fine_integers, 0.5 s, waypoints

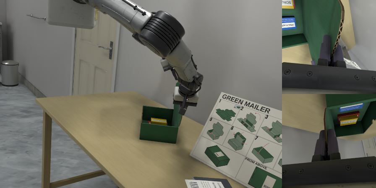R 481 -167 179, 7 49 -87, -99 13 -1, 2. L 488 33 274, 48 -6 -88, 87 -11 48, 3. Base. Camera 159 -1278 542, 12 96 -27, 99 -9 11
48116,-16701,17926,-17843,20351,4712,248,48786,3311,27393,20474,18000,4631,251,0,0,0

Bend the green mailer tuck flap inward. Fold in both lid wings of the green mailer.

48088,-16707,17939,-17795,20464,4854,0,47515,3534,25976,17000,14923,8206,0,4,-8,0
